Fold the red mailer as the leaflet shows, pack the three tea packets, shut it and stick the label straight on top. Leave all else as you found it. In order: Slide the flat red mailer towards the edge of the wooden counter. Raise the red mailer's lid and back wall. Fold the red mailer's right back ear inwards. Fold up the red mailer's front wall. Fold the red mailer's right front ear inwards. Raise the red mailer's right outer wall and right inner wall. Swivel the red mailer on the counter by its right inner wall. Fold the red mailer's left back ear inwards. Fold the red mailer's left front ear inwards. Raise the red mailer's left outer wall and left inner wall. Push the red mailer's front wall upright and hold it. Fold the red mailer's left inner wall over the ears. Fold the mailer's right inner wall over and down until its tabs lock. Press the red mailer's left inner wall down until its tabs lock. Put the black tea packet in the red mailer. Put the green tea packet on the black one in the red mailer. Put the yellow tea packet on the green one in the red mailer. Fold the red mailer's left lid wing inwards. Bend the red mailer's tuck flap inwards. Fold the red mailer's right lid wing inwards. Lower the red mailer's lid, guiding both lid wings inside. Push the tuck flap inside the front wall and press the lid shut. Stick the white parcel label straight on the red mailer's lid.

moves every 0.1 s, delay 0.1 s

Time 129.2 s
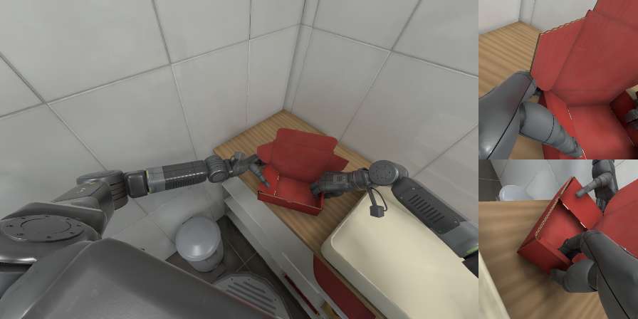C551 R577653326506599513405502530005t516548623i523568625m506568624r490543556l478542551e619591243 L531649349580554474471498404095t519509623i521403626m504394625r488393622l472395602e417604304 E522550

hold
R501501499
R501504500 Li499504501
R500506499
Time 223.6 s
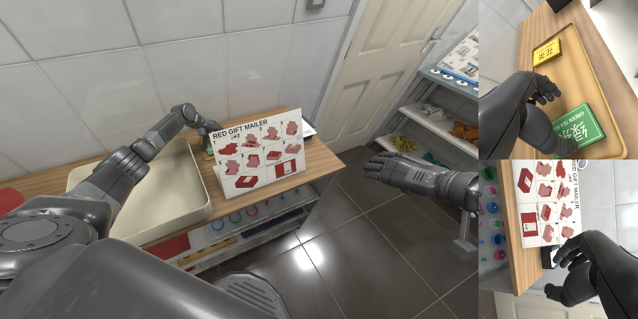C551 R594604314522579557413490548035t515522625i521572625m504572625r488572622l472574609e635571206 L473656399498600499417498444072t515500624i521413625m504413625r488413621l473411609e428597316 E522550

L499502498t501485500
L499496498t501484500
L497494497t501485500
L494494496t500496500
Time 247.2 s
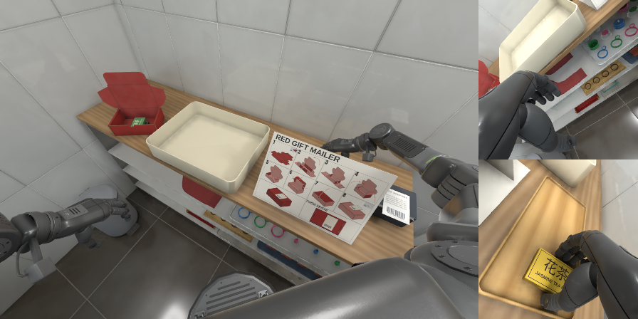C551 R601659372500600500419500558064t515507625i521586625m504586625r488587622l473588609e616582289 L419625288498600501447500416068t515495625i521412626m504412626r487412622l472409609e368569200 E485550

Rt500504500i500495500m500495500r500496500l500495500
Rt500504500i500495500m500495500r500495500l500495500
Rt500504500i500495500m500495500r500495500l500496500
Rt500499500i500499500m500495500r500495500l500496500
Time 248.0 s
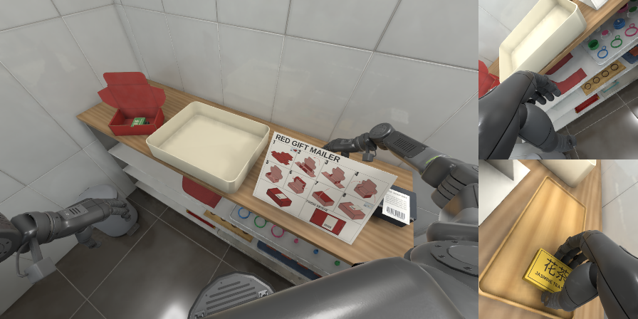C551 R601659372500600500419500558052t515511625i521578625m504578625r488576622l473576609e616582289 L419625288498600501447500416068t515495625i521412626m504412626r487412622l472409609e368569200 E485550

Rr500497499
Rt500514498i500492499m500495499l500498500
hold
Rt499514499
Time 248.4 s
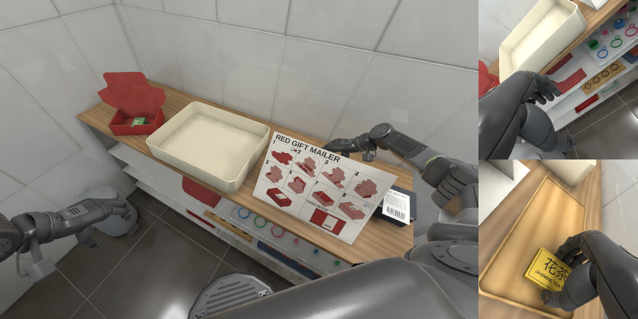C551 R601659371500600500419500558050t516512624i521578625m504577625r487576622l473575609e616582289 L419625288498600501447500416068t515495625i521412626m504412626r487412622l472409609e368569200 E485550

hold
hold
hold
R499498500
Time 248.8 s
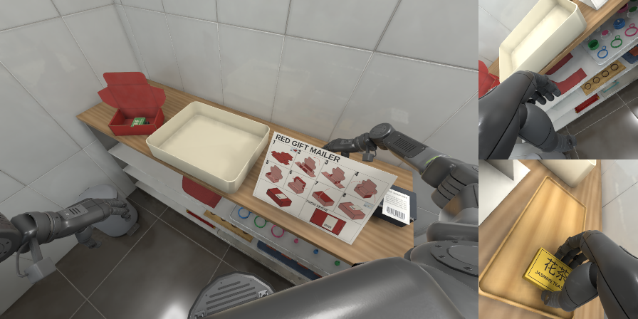C551 R601659371500600500419500558050t516512624i521577625m504577625r487576622l473574609e616582289 L419625288498600501447500416068t515495625i521412626m504412626r487412622l472409609e368569200 E485550

hold
hold
hold
R500489500
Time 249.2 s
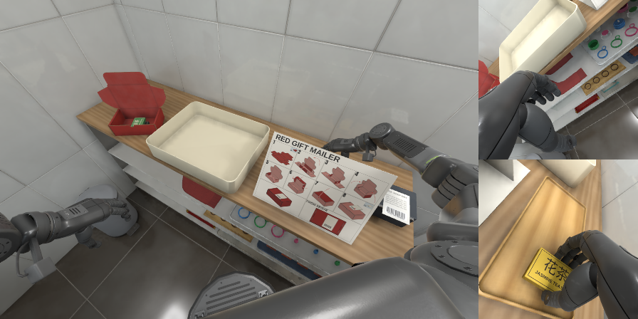C551 R600658372500600500419500558050t516512624i521577625m504577625r487576622l473574609e616581289 L419625288498600501447500416068t515495625i521412626m504412626r487412622l472409609e368569200 E485550

R500478500
R499465500501500500500
R499456499503500501500e516476489
R500449498506500502500e519471484
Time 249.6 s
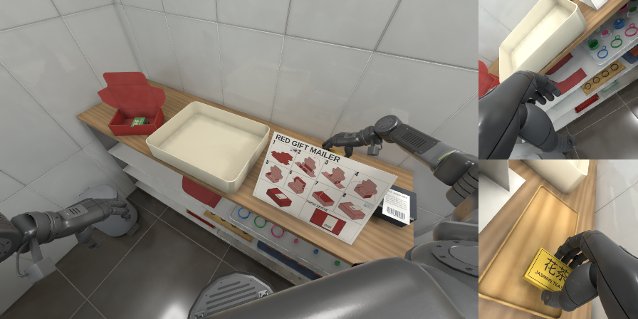C551 R600646372500600502419498558050t516512624i521577625m504577625r487576622l473574609e621575286 L419625287498600501447500416068t515495625i521412626m504412626r487412622l472409609e368570200 E485550

R500446498508500502500t498514498m500497499
R499445498510500503500
R499448498509500503500
R500468499505500502500
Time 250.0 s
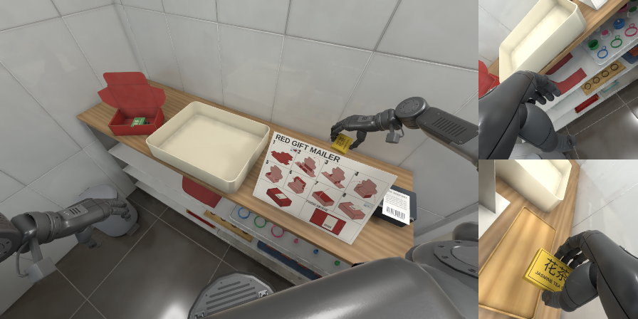C551 R600623371496599515419488557051t515512624i521577625m504577625r487577622l473574609e628563278 L419625288498600501447500416068t515495625i521412626m504412626r487412622l472409609e368570200 E485550

hold
R499499501
R499500501500500500500
hold
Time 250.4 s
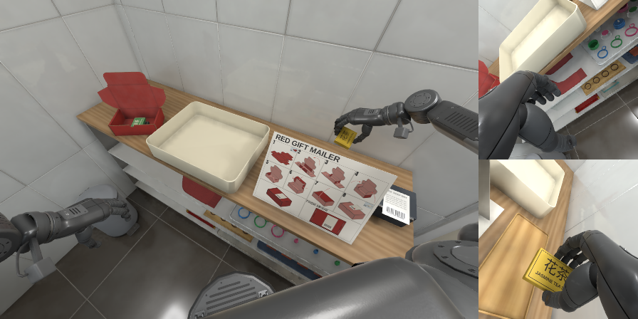C551 R600620371495599516419487557051t515512624i521577625m504577625r487577622l473574609e629562277 L418625288498600501447500416068t515495625i521412626m504412626r487412622l472409609e368569200 E485550

hold
B504504498
B511512496
B519521492
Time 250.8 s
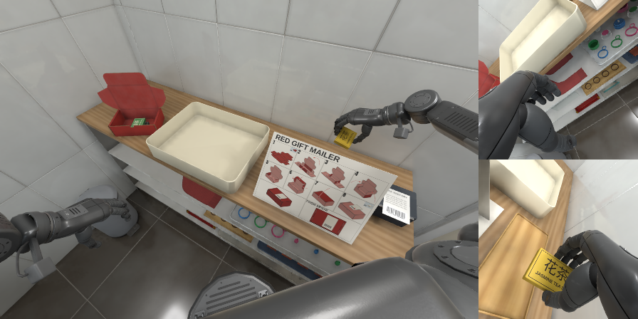C551 R600621372495598517419486557051t515512624i521577625m504577625r487577622l473574609e627562278 L418625288497600501446500416068t515495625i521412626m504412626r487412622l472409609e366569201 E485550

B525528490
B532535487
B537541485
B541545483
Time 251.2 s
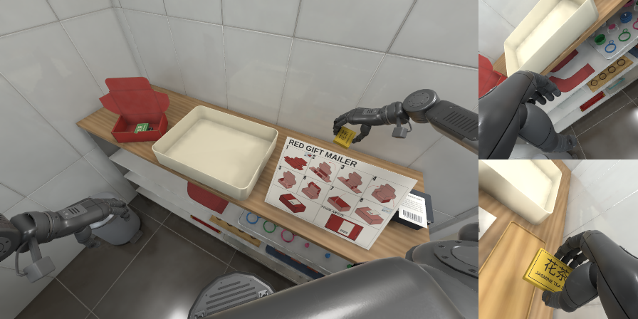C551 R600620372495598517419486557051t515512624i521577625m504577625r487577622l473574609e628562278 L418625288498600501447500415068t515495625i521412626m504412626r487412622l472409609e367569200 E485550

Rt500514499m500497500 B542547483
B543547483
B544548482
B542545483
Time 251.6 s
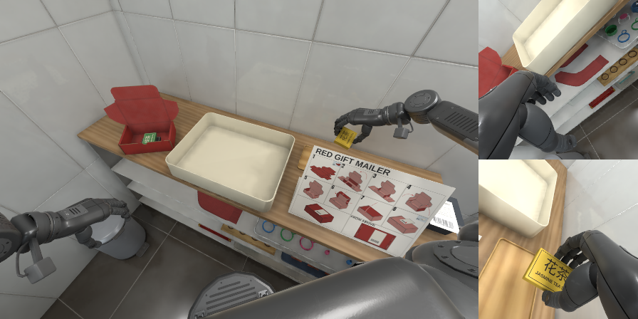C551 R601620371495599517419487557051t515512624i521577625m504577625r487577622l473574609e632562276 L419625288498600501447500416068t515495625i521412626m504412626r487412622l472409609e371569198 E485550

B539542484
B534537486
B528532488
B521524491
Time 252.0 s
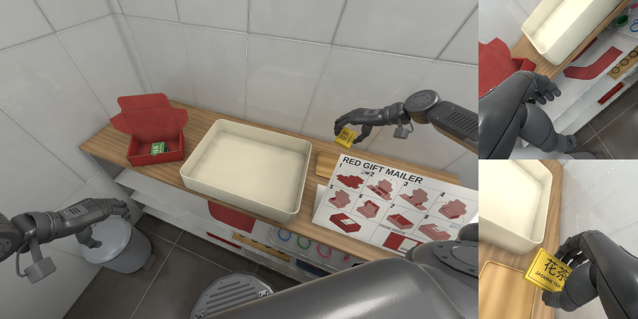C551 R601620371496599516419487557051t515512624i521577625m504577625r487577622l473574609e630562276 L419626287498600501446500416068t515495625i521412626m504412626r487412622l472409609e369569199 E485550

B514516494
B507507498
B504506498
B508513496
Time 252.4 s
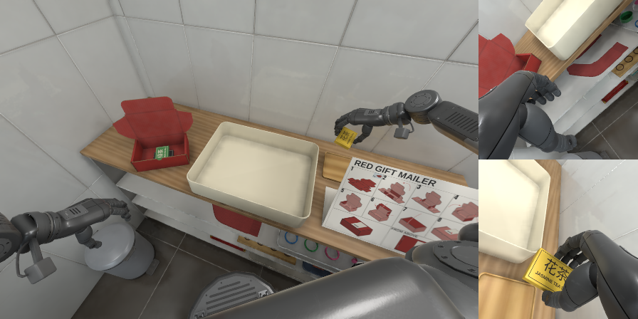C551 R601620371495599516419487557051t515512624i521577625m504577625r487577622l473574609e629562277 L419625287498600501446500416068t515495625i521412626m504412626r487412622l472409609e368569200 E485550

B516525492
Rt501514499 B524536489
B530544486
B533549485
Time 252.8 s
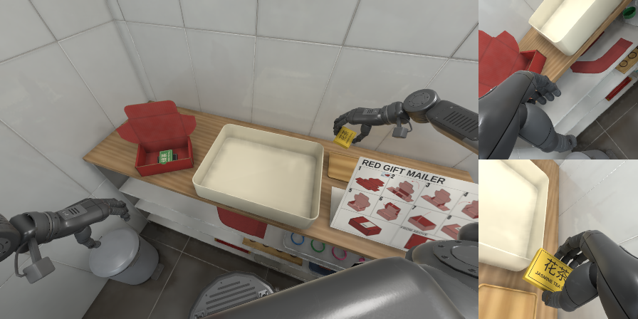C551 R599620372495598517419486557051t515512624i521577625m504577625r487577622l473574609e629562278 L417625288497600501447500415068t515495625i521412626m504412626r487412622l472409609e368569199 E485550

B533550484
B531548484
B527541486
B522534489
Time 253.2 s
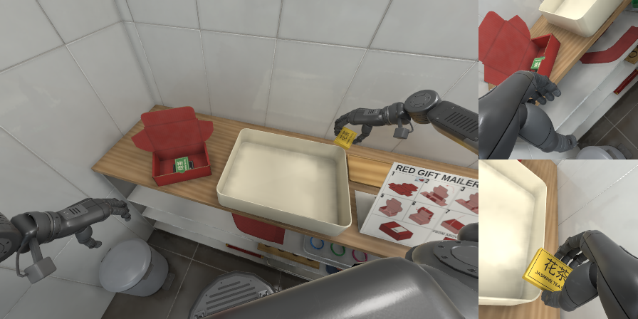C551 R601620371496599516419487557051t515512624i521577625m504577625r487576622l473574609e630562277 L419626288498600501446500416068t515495625i521412626m504412626r487412622l472409609e369569200 E485550

B515523493
B508512496
hold
B500500500
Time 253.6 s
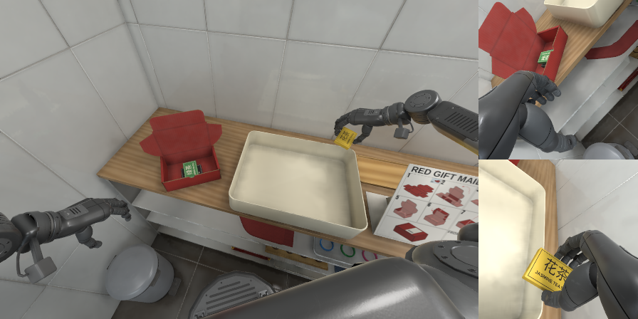C551 R601620371496599516419487557051t515512624i521577625m504577625r487576622l473574609e631562276 L419626287498600501447500416068t515495625i521412626m504412626r487412622l472409609e369570199 E485550

B500501500
R498498500 B501502499
B502504499
B503505499
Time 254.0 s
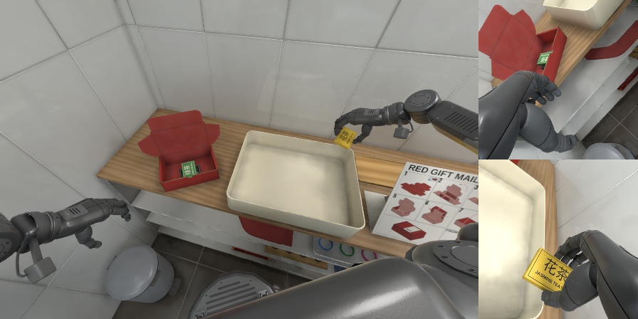C551 R600620371495598517419486557051t515512624i521577625m504577625r487576622l473574609e628562277 L418625288498600501446500416068t515495625i521412626m504412626r487412622l472409609e367569200 E485550

B504505499
B504505498
B504506498
B504506498
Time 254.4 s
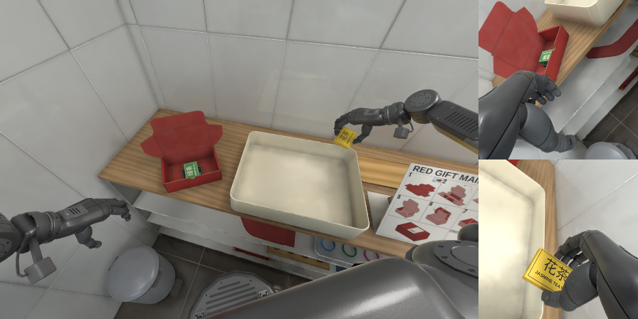C551 R601620371495599517419487557051t515512624i521577625m504577625r487576622l473574609e629562277 L418625288498600501447500416068t515495625i521412626m504412626r487412622l472409609e368569200 E485550

B504507498
B504507498
B505508497
B506508497
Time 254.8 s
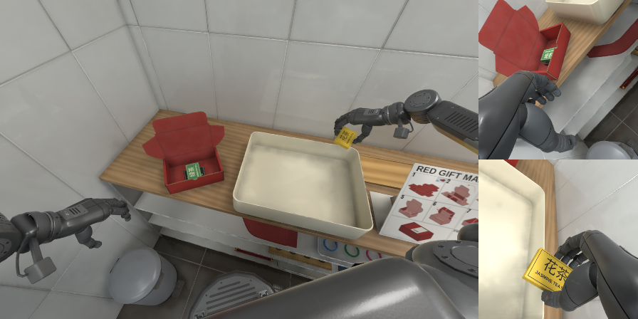C551 R600620371495599517419487557051t515512624i521577625m504577625r487576622l473574609e629562277 L418625288498600501447500416068t515495625i521412626m504412626r487412622l472409609e368569200 E485550

Rt499514498r501497500 B506509497
B506509498
B505509497
B505509497
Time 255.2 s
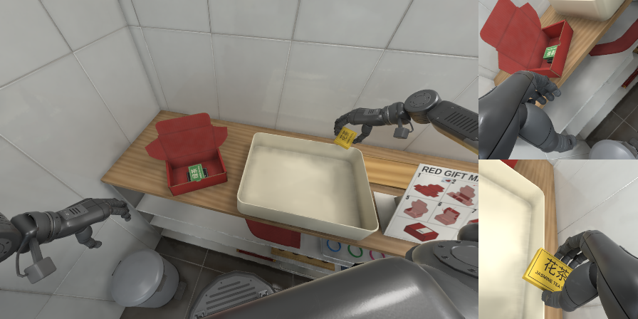C551 R600620371495599517419487557051t515512624i521577625m504577625r488577622l473574609e630562277 L419625288498600501447500416068t515495625i521412626m504412626r487412622l472409609e368569200 E485550

B506509497
B506509498
B506508497
B506508497
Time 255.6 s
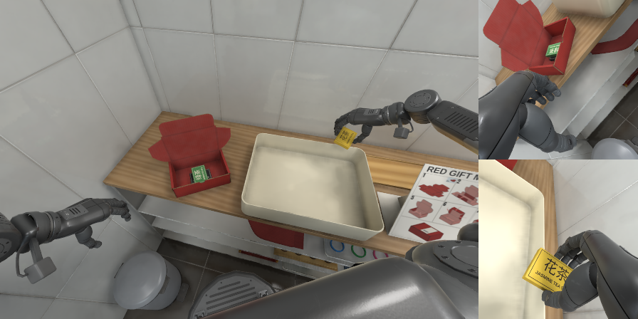C551 R601620371495599517419487557051t515512624i521577625m504577625r488577622l473574609e629562277 L419625288498600501447500416068t515495625i521412626m504412626r487412622l472409609e368569200 E485550

B505508497
B505508498
B505508498
B505508498
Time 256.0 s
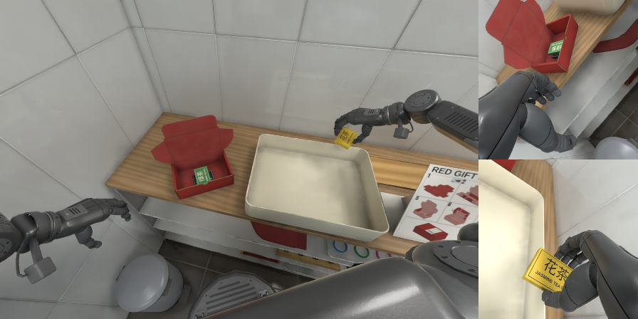C551 R600620371495599517419487557051t515512624i521577625m504577625r488577622l473574609e629562277 L418625288498600501447500416068t515495625i521412626m504412626r487412622l472409609e368569200 E485550

B504507497
B504506498
B504505498
B503505499
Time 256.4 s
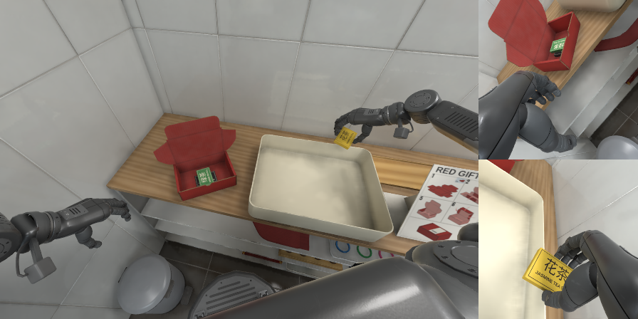C551 R601620371495599517419487557051t515512624i521577625m504577625r488577622l473574609e629562277 L419625288498600501447500416068t515495625i521412626m504412626r487412622l472409609e368569200 E485550

B502504499
B502504499
B502503499
B502502499
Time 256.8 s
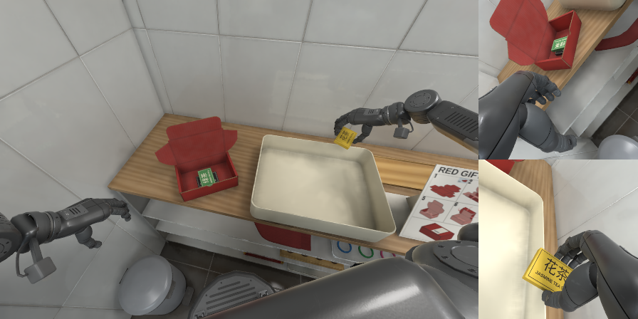C551 R601620371495599517419487557051t515512624i521577625m504577625r488577622l473574609e629562277 L419625288498600501447500416068t515495625i521412626m504412626r487412622l472409609e368569200 E485550

hold
hold
hold
hold
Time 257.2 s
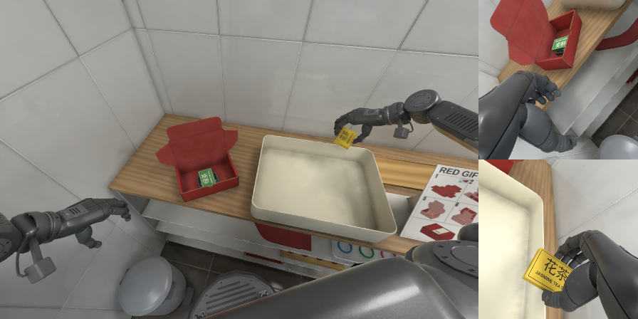C551 R600620371495599517419487557051t515512624i521577625m504577625r488577622l473574609e629562277 L418625287498600501447500416068t515495625i521412626m504412626r487412622l472409609e368569200 E485550

hold
hold
hold
hold
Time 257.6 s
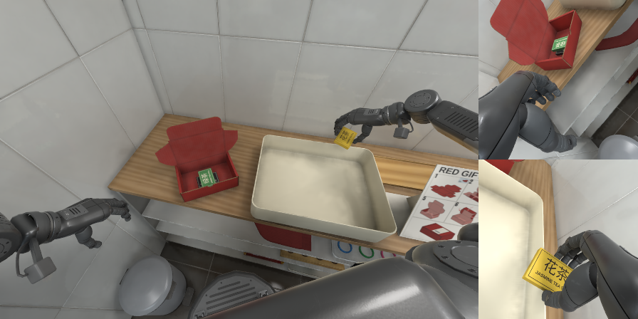C551 R601620371495599517419487557051t515512624i521577625m504577625r488577622l473574609e629562277 L419625288498600501447500416068t515495625i521412626m504412626r487412622l472409609e368569200 E485550

hold
hold
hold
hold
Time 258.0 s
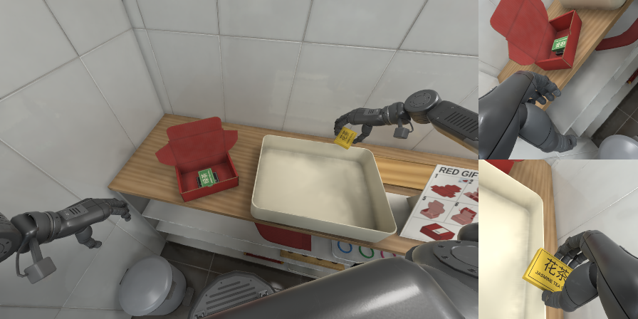C551 R600620371495599517419487557051t515512624i521577625m504577625r488577622l473574609e629562277 L418625288498600501447500416068t515495625i521412626m504412626r487412622l472409609e368569200 E485550

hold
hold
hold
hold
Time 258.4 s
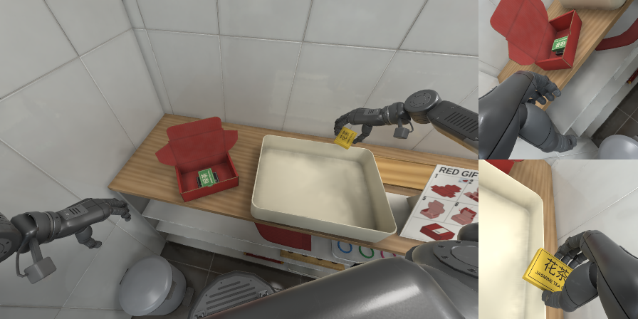C551 R601620371495599517419487557051t515512624i521577625m504577625r488577622l473574609e629562277 L418625288498600501447500416068t515495625i521412626m504412626r487412622l472409609e368569200 E485550

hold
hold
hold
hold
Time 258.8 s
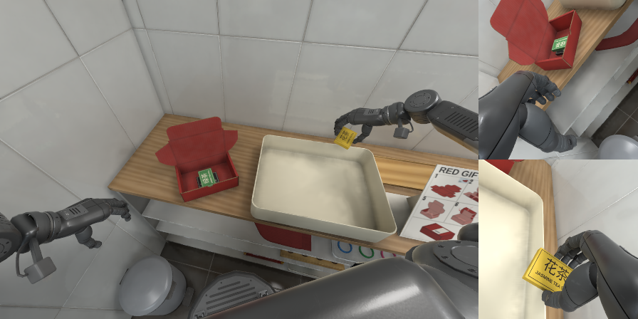C551 R601620371495599517419487557051t515512624i521577625m504577625r488577622l473574609e629562277 L418625288498600501447500416068t515495625i521412626m504412626r487412622l472409609e368569200 E485550

Rt501514499r500497499
R487500498500497500500
R465503494499493499500
R449505491498490498500
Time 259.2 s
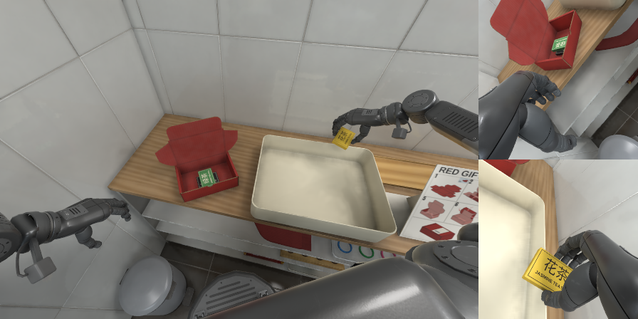C551 R594621370495599516416487553051t516512624i521577625m504577625r488576622l473574609e628563278 L418625288498600501447500416068t515495625i521412626m504412626r487412622l472409609e368569200 E485550

R443505490498488498500
R444504490498488498500
R444504490498488498500
R445504490498488499500
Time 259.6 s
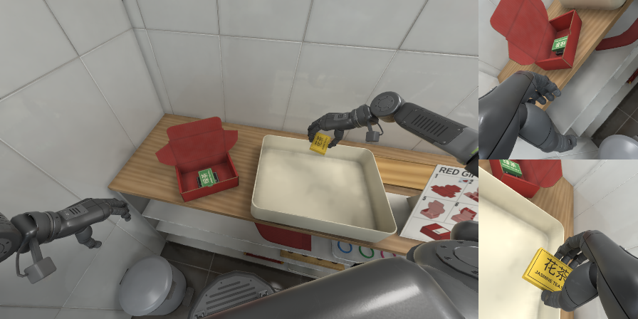C551 R574623366496599513409491540051t516512624i521577625m504577625r488576622l473574609e626566281 L419625288498600501447500416068t515495625i521412626m504412626r487412622l472409609e368569200 E485550

R444505490498488499500e485513520
R445504490499488498500t499514499i499492499r500498500
R444504490499488498500
R444504489498488499500
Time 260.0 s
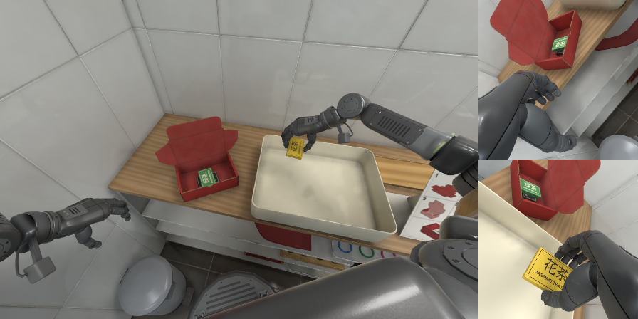C551 R548625361497600509403495522051t516512625i520577625m504577625r488577622l473574609e618573292 L419625287498600501447500416068t515495625i521412626m504412626r487412622l472409609e368569200 E485550

R444504490498488499500
R446505490498488499500
R445506490498488499500e466511526
R445506490498488499500
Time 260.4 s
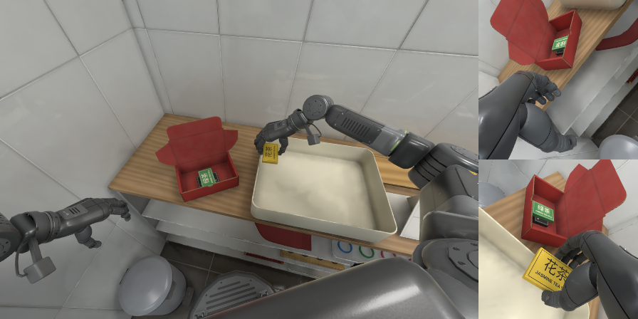C551 R524628357497600505400497504050t515512625i520577625m504577625r487577622l473574609e605580303 L419625288498600501447500416068t515495625i521412626m504412626r487412622l472409609e368569200 E485550

R445506490499488499500
R445508489499488499500
R445508489499488499500
R445510490499488499500
